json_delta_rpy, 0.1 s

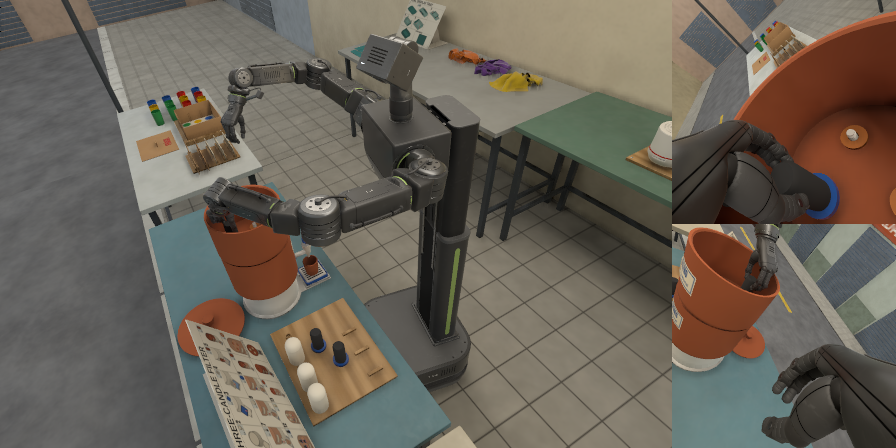R 519 -360 1185, 0 0 -100, 71 71 0, 22, tips 13 22 105, 20 57 105, 5 56 105, -8 34 56, -18 33 50. L 606 -4 1092, 0 2 -100, -35 94 2, 29, tips 15 -20 104, 19 -61 105, 5 -61 105, -8 -36 47, -18 -36 43. Base. Camera 456 965 1858, -13 -74 -66, -96 27 -11

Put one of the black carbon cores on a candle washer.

{"right": {"grip": 0.28}, "left": {"position": {"x": -0.5, "y": 0.0, "z": 0.7}, "rotation": {"roll": -0.1, "pitch": 0.0, "yaw": -2.9}, "grip": 0.18, "thumb": {"thumb_x": 0.2, "thumb_y": 9.9, "thumb_z": 3.0}, "index": {"index_x": 1.0, "index_y": -6.1, "index_z": 1.0}, "middle": {"middle_x": 0.0, "middle_y": -5.0, "middle_z": 1.0}}}
